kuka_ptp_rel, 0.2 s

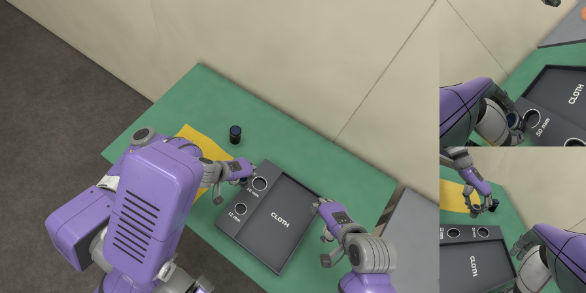R joints 116 76 -48 109 106 -86 -8, 461 -292 242, 0 0 -100, 71 70 0, 58, tips 15 10 124, 21 83 125, 4 83 125, -12 84 122. L joints 103 24 -60 127 43 -98 58, 476 -33 136, 13 -7 -99, -89 43 -15, 26, tips 15 -27 124, 21 -68 125, 4 -68 125, -12 -63 122. Torso joints 308. Base. Camera 164 -185 1041, 36 29 -89, 61 -79 -1

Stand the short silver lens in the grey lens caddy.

L: PTP_REL {A1 0.38, A2 -4.00, A3 -3.35, A4 3.24, A5 -1.34, A6 -2.85, A7 3.97}
L: GRIP(11.1)
